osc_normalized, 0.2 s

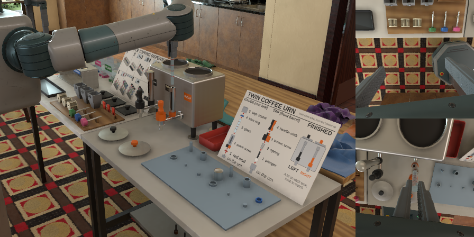R 687 -150 388, 1 0 -100, -14 -99 0, 13. L 420 473 431, 0 0 -100, 0 -100 0, 128. Base. Camera -402 -1267 790, 65 64 -41, 71 -71 1

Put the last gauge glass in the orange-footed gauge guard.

[-0.001, -0.003, -0.053, 0.013, 0.005, 0.000, 0.99, 0.000, 0.000, 0.000, 0.000, 0.000, 0.000, -1.00, 0.000, 0.000, 0.000]
